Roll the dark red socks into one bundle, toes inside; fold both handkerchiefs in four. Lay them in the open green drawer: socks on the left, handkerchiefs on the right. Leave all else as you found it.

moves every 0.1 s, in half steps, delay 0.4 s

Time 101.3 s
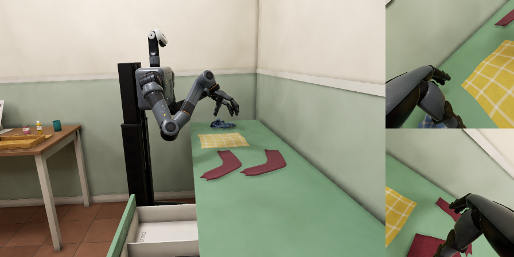C515 R540576597500600500599500489096t517487622i529606624m506607625r482607621e464586556 L550601703500600499401500513096t517513622i529394623m506393625r482393621e453592741

hold
B501500495
B503500482
R500500498 B507500464
L502500496 B510500449
B511499438
R500502496 L502500496 B512499434
B512499435
B511499442
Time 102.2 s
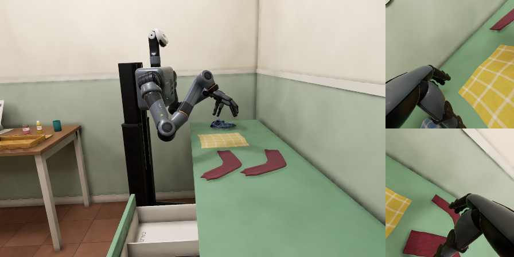C515 R537575589500600499598500482096t517487622i529606624m506607625r482607621e460586554 L556601694500600499402500520096t517513622i529394623m506393625r482393621e459593740

B509499453
B507500467
B503500484
R502498504 L498500506
hold
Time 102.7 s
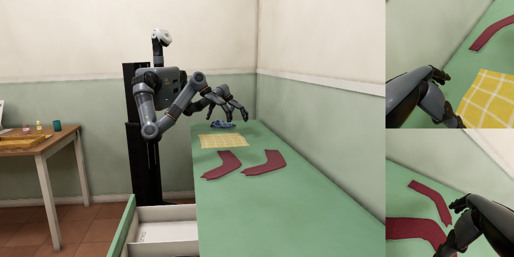C515 R526576562500600500591500459096t517487622i529606624m506607625r482607621e442586547 L568601660499600499409500542096t517513622i529394623m506393625r482393621e485593728

hold
hold
hold
hold
hold
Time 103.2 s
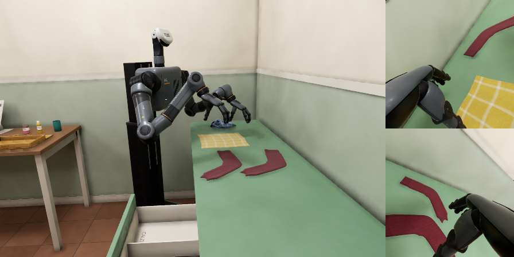C515 R523575558500600500589500455096t517487622i529606624m506607625r482607621e438586546 L569601654499600499411500546096t517513622i529394623m506393625r482393621e492592724

hold
hold
Lr501513502
Lr504545493
Lr505560469
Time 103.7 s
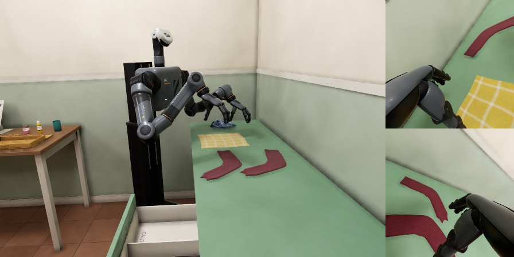C515 R523576558500600500589500455096t517487622i529606624m506607625r482607621e438586546 L570601654499600499411500546096t517513622i529394623m506393625r482393621e491592724

Lr503548451
Lr501522455
Lr500505476
hold
Lr500500497
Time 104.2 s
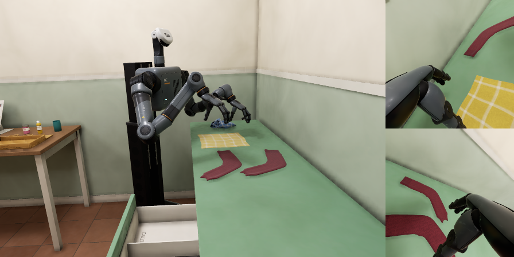C515 R523576558500600500589500455096t517487622i529606624m506607625r482607621e438586546 L570601654499600499411500546096t517513622i529394623m506393625r487449602e491592724

hold
Rr501487501
Rr503461495
Rr505440469
Rr504450452
Rr501476454
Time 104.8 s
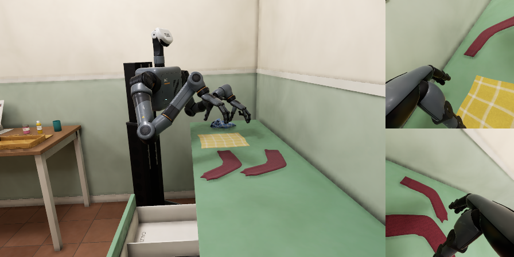C515 R523576558500600500589500455096t517487622i529606624m506607625r482606621e438586546 L570601654499600499411500546096t517513622i529394623m506393625r487460567e491592724

hold
hold
Rr500500497
L500500498
L503504488500506502500
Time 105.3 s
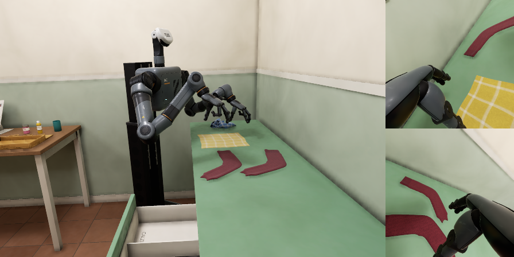C515 R523576558500600500589500455096t517487622i529606623m506607625r487540572e438586546 L570601654499600499411500546096t517513622i529394623m506393625r487460567e491592724

L508512473500512504500
L513518457500520504500
L515520443500528506500
L516522428501534508500
L517524416501540508500
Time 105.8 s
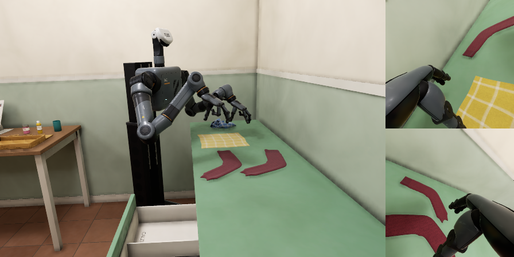C515 R523575558500600500589500455096t517487622i529606624m506607625r487541567e438586546 L570602652498600500413499549096t517513622i529394623m506393625r487460567e492592723

L521522408501544508500
L520518406501546508500e576478450
L522512404500548506500e580468449
L524504404498548504500e580458445
L527496410498546504500e576450442
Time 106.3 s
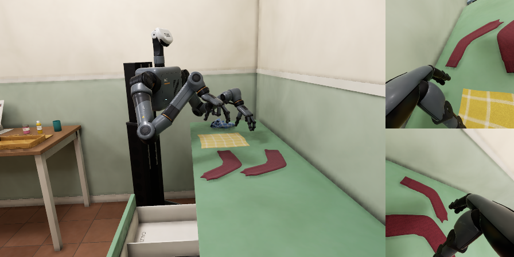C515 R523576558500600500589500455096t517487622i529606624m506607625r487541567e438586546 L574608634492600503432492573096t517513622i529394623m506393625r487460567e506591716

L529486417498544502500e571442440
L532476423496540500500e568436442
L536468431494536498500e562430445
L541460440494532497500e552426448
L544452450494526495500e544426452
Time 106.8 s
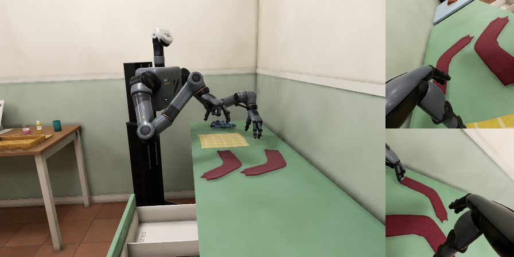C515 R523576558500600500589500455096t517487622i529606623m506607625r487541567e438586546 L581610609489599509471488595096t517513622i529394623m506393625r487460567e528581700

L543446458492520495500e535430459
L541444467492516495500e527434464
L536446473492512495500e520440470
L532450479493508493500e514450477
L527458486494506495500e511458483
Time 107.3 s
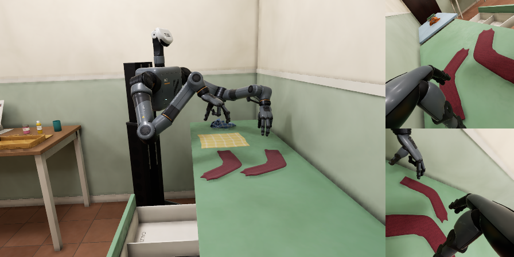C515 R523576558500600500589500455096t517487622i529606623m506607625r487541567e438586546 L592599592494600507501493600096t517513622i529394623m506393625r487460567e544562685

L519470490496504496500e505470490
L512480495e502484494
L504492498498500498500e502494500
hold
hold
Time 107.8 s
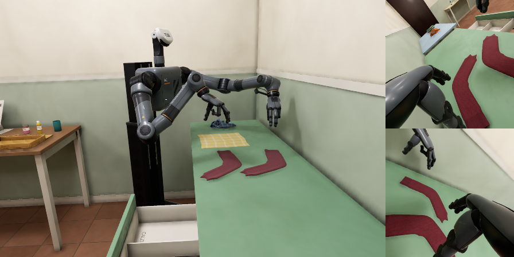C515 R523576558500600500589500455096t517487622i529606624m506607625r487541567e438586546 L601586586499600501510499600096t517513622i529394623m506393625r487460567e549546677

L498500500
hold
R504502502500496502500
R519510507498484506500
R537522511495470510500e516480479
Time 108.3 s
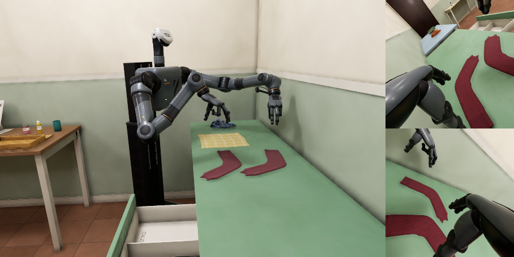C515 R523576558500600500589500455096t517487622i529606623m506607625r487541567e438586546 L602584585500600500510500599096t517513622i529394623m506393625r487460567e550544676

R555534512493456515500e521466464
R565544507495444518500e529454460
R568550500497438518500e532444455
R569548488501438516500e532434453
R566540471507444511500e530426455
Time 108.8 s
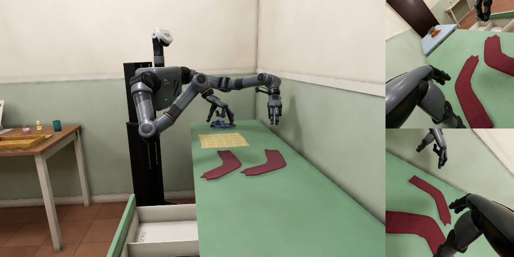C515 R529579560494600497595505470096t517487622i529606624m506607625r487541567e440584544 L602584585500600500510500599096t517513622i529394623m506393625r487460567e550544676

R564526451512452505500e527420458
R561508435514462497500e521418460
R556488423515474487500e513422467
R549472418514482481500e506428473
R542464420510490479500e504436480
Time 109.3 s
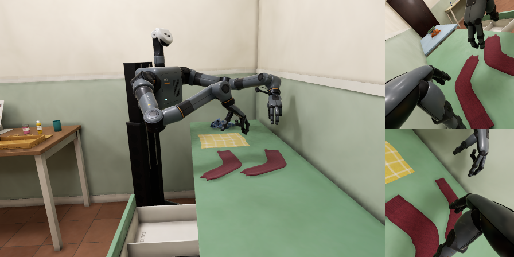C515 R547592556481598490595521524096t517487622i529606623m506607625r487541567e450568532 L602584585500600500510500600096t517513622i529394623m506393625r487460567e550544676

R533464433506496479500e501448484
R524470450505500484500e499466490 L500500500
R512482473
hold
hold
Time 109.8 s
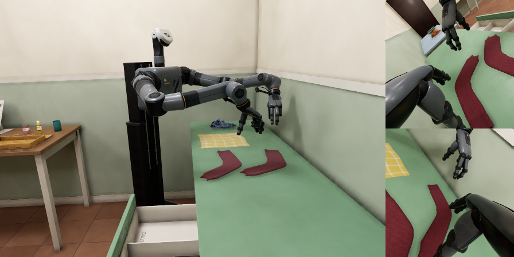C515 R561587535494600498590506544096t517487622i529606623m506607625r487541567e454547524 L602584585500600500510500599096t517513622i529394623m506393625r487460567e550544676

hold
hold
R500502500 L500502500
R500514500e498512498 L500512500e500512498
R500530500e498530498 L500530500e500530498
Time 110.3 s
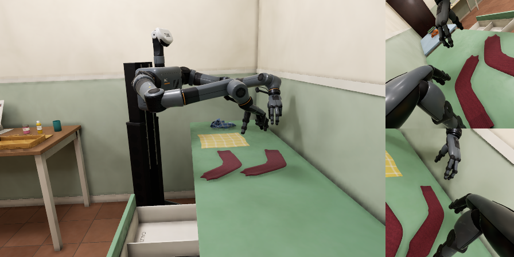C515 R563584530499600500590500544096t517487622i529606623m506607625r487541567e454543523 L602584585500600500510500599096t517513622i529394623m506393625r487460567e550544676

R500542500e498544500 L500544500e500542500
R500550500e498546500 L500550500e498546500
R500550500e498542500 L500548500e498544498
R500540500e498538500 L498540500e500538498
R500532500e498536500 L500532500e500534500
R498534500e498536498 L500534502e500536500
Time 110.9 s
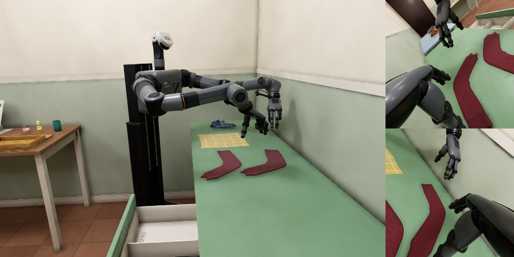C515 R563590530500600500590500544096t517487622i529606623m506607625r487541567e454549523 L602591585500600500510500599096t517513622i529394623m506393625r487460567e550550676

R500536500e498538498 L500536502e500536500
R500528500e500534498 L500528500e502532500
R500514502e500522498 Le502520500
hold
hold
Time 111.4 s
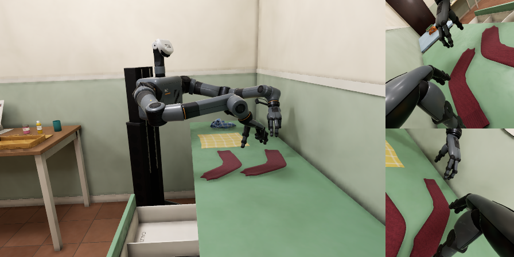C515 R563602530500600500590500544096t517487622i529606623m506607625r487541567e454559523 L602602585500600500510500599096t517513622i529394623m506393625r487460567e549561676

hold
hold
R502514498t500502501i500498501m500498500 L502516500t500498501i500502501m500502500
R504524498t500507502i499493501m500492500 L502526500t500493502i499507501m500508500
R506528500t500511502i499489501m500488500 L502530500502500500500t500489502i499511501m500512500
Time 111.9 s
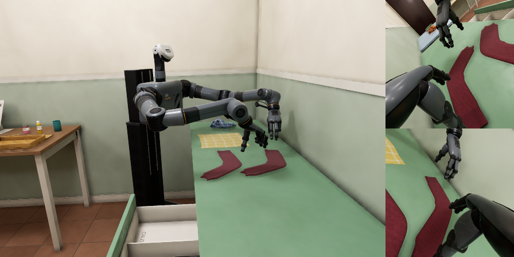C515 R563605531500600500590500544096t517487622i529606623m506607625r487541567e454564523 L602605585500600500510500599096t517513622i529394623m506393625r487460567e550565676

R506530500t500511501i499488500m500488500 L504530500t500489501i499512500m500512500
R504530498t500512500i499489500m500488500 L504528500t500488500i499511500m500512500
R504528498t500510500i499489500m500488500 L504528498t500490500i499511500m500512500
R504528500t500509500i500495500m500495500 L502528498502500500500t500491500i500505500m500505500
R504528500498500502500t500504500i500496500m500495500 L502530500t500495500i500504500m500505500
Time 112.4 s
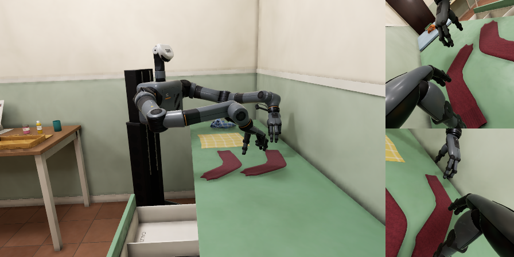C515 R564610530499600500590501544089t517494624i528598625m506599625r487541567e455566523 L603610585500600501510499599089t517507624i528402625m506401625r487460567e549567675

R502528500t500503500i500498500 L502528500t500497500i500502500
R502528500500500500500 L502530500
R502530500t500512499i499493500m500494499r500500498 L500530502t500488499i499507500m500506499r500499498
R500530500t500500499i500499500m500499500r500499500 L500530500t500500499i500501500m500501500r500499500
R500528500t500499500i500501500m500501500r500500501 L500528500t500501500i500499500m500499500r500500501
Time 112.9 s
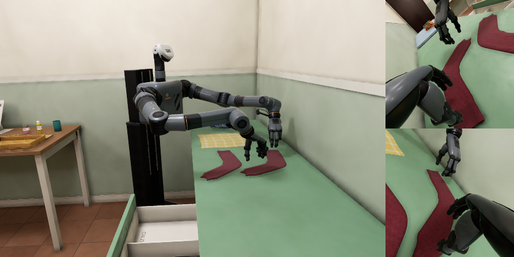C515 R565618530499600499590501544061t517508624i527585625m506586625r487541567e457569525 L604618585500600502510498599060t517491624i527415625m506414625r487460567e548569672

R500526500r500500501 L500524500t500505500
R500516500 L500516502
hold
hold
hold
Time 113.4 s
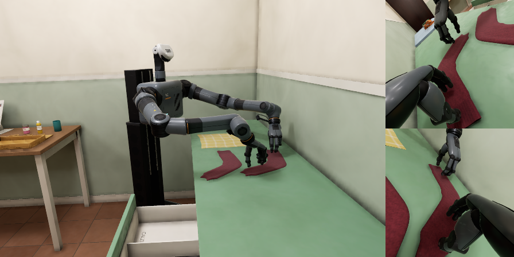C515 R565626530499600500590502544053t517512623i527582625m506582624r487540566e457572526 L604626585500600502510498599052t517488623i527418625m506418624r487459566e547572670

R498502500 L500502500
R498508500 L500508500
R500512500 L500512500
R500514500 L500514500
R500510500 L498510500
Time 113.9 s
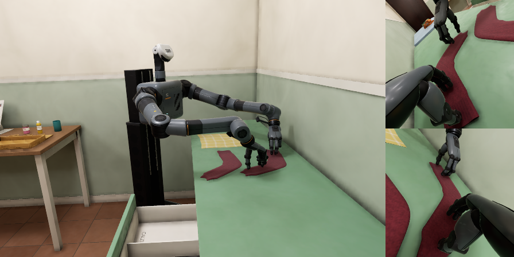C515 R565628530499600499590501544056t517511624i527583625m506583624r487540567e457573527 L604628585500600502510498599055t517489623i527417625m506417624r487460567e546573670

hold
hold
R502502500
R502506500 L500510502i500499500m500499501
R500512500 L500512502
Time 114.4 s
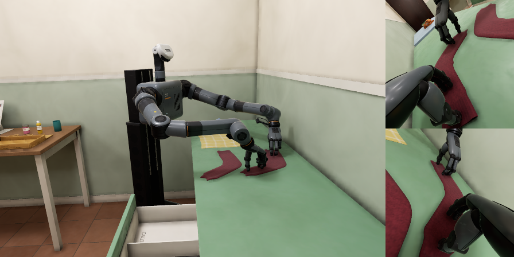C515 R565631530499600499590501544056t517511624i527583625m506583624r487540567e457574527 L604630585501600501510499599055t517489623i527418625m506418624r487460567e546573669

R500514500 L500514502
R502514500
R502510500
Li500498500m500498500
L500514500
Lm500498501
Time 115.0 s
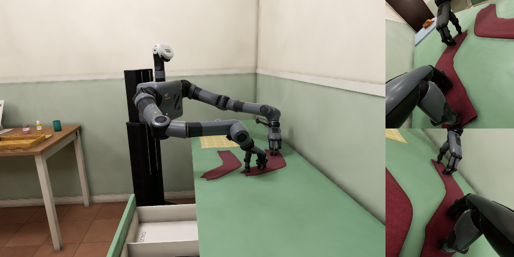C515 R565633530499600499590501544056t517511624i527583625m506583624r487540567e458575527 L604630585501600501510499599055t517490623i527418625m506418624r487460567e546574669

Ri500501500m500501501
R500512498 L500516500
R500514498
R500516498 L500518502m500497501
R502518498i500501500 Li500498501
Rm500502501
Rt500500499
R500518498i500502500 Lt499500501i500498500
hold
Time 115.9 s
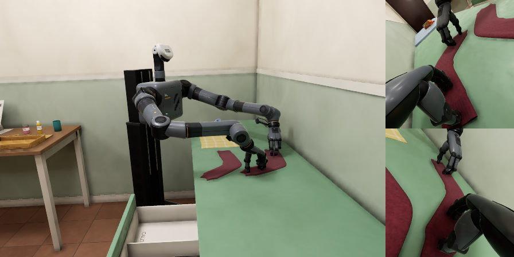C515 R565633530500600499590501544056t517510624i527582625m506582624r487540567e458575528 L604630585501600500510500600056t517490623i527417624m506417624r487460567e546574669

Rt500504500i500498500m500498500 Lt500497500i500501500m500502500
R504518500t500506501i500495500m500495500 L500518496t500496500i500504500m500505500
R506520502t500506501 L500518494502500502500i500505500
R506520502i500495500m500495500 L500520494t500496500i500505500m500505500
R506520500i500495500m500495500 L502520494i500505500m500505500
R506520500 L501520492i500505500m500505500
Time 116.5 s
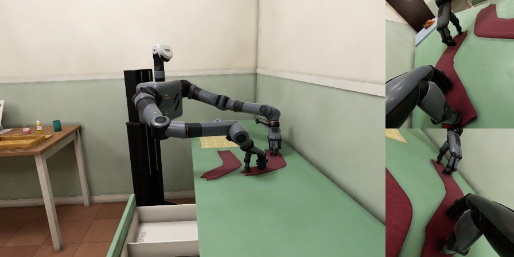C515 R565633530500600499590500544056t517510623i527582625m506582624r487540567e458576528 L604630585501600500510500600055t517489624i527417625m506417625r487460567e546574669

R506520502t500505500i500495500m500496500 L502520494t501495500i500505500m500505500
R508522501i500495500m500496500 L502520494i500505500m500504500
R508522501i500496500m500496500 L502520494t501495499i500504500m500504500
R508520501t501506500i500496501m500496501 L502520494t500495499i500504500m500504500
R508520499i500496501m500496501 L502520494t500494500i500504501m500504501
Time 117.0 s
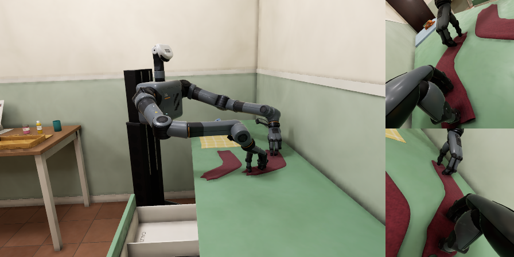C515 R567633531500600499590501544047t516512624i526576624m506575624r487540567e460576529 L603630583501600500510500600044t516486624i526425624m506425624r487460567e545573667

R508522499t501507500i500496501m500496501 L502520494i500503501m500504501
R508522501t501506500i499495500m500495500 L502520494t500496500i500503500m500504500
R508522501t501507500i499494500m500495500 L503520494t501495500i500505500m500505500
R508520499t501507500i499495500m500495500 L503520492t501494500m500504500
R506522500t501508499i500495500m500496500 L503520492i500503501m500504501
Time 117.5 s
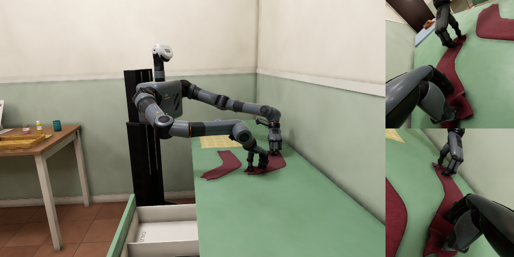C515 R569633532499600499590501544037t516515624i525568625m506568624r487540567e461576530 L603631581501600500510500600032t516481623i525432624m506432624r487460567e545573664

R506522500t500508499i499495500m500496500 L503522494t500494500i500503501m500504501
Rt500508500i500495500m500496500 Lt500493500i500503501m500504501
R504520498t500506500i500495500m500496500 L504520500i500504500m500504500
Rt500506500i499495500m500496500 L504520502502500502500t501493500i500504500m500505500
Rt500507500i499494500m500496501 Lt501493500i500505500m500505500
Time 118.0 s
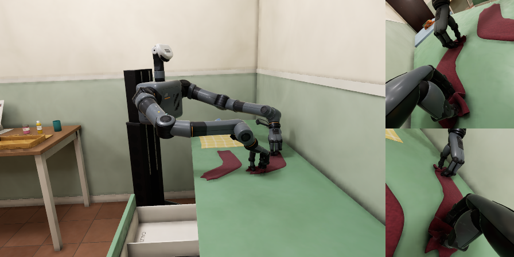C515 R570633533499600499590501544023t517520624i525560625m506560624r487540567e463576531 L603630579500600500510500600019t517476624i525440624m506440624r487460567e544571661

Rt500507499i499494499m500496500 Lt501493499i500505500m500505500
Rt501507500m500495500 Lt500492499i500505499m500505500
Rt501507500m500495500 Lt501494498i500502499m500501499
R496508498t501509498i500496499m500497499r500500499 L500508504t501486496i500505498m500504497r500500498
R490486497t502518494i499491496m500493496r500500497 L494484504t502478493i499509497m500508496r500500497
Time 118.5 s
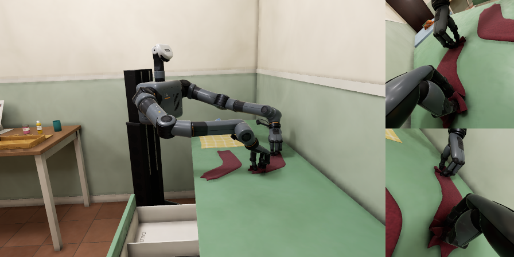C515 R571633533500600499590501544009t516528624i524553625m506554625r487540567e464575531 L603630578500600500510500599006t516469624i524446625m506447625r487460567e544571660

R482458497t503524491i499487495m500489494 L482456501t503475491i499512495m500510495
R472432498r500500497 L468432503i499512495r500500497
R454434498500498500500r500500497 L448432506500498498500m500510495r500500497
R437452495500492500500r500500497 L424450506500492500500r500500497
R425478494500488502500r500500497 L408476503500488502500r500500497e502520572
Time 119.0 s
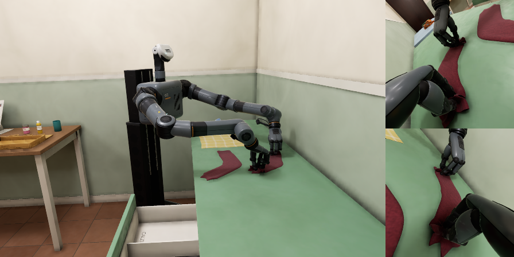C515 R570632533498600499590502544000t517533624i524549624m506550625r487540565e462575530 L602629578500600501510499600000t516465624i524448625m506449624r487460565e545572663

R417494493500486502500t503524492r500500497 L398494504500486502500r500500497
R411502493500484502500 L392502505502486502500
R411504493500484502500r500501498e424482484 L390502505502486502500r500499498
R413506493502484502500r500501498e427476488 L394502505500486502500r500499498
R419508495502486502500e433474491 L402504504500486502500
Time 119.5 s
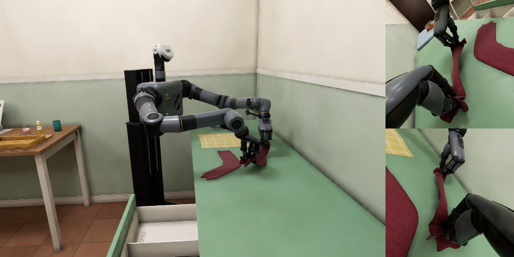C515 R557618532499600499588502548000t517533624i524549624m506549625r487540561e449570522 L586615579500600501505499600000t516465624i524449625m506450624r487460561e547575681

R429512496500488502500m500489494r500501499 L412512503500488502500r500499499
R441520495500490502500 L430520502502492500500
R455532496r500501499 L448530502502496500500r500499499
R468544497 L462542501500498502500
R478546496 L472546502
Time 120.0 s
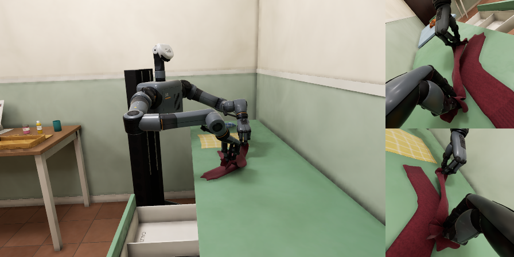C515 R533619530499600499580502560000t517533624i524549624m506549625r487541557e428565518 L557616581499600502491498600000t516465624i524449625m506450625r487459557e544582692

R482540497 L478540502
R488528499 L486528501
R494512500 L494514500
hold
L500500500
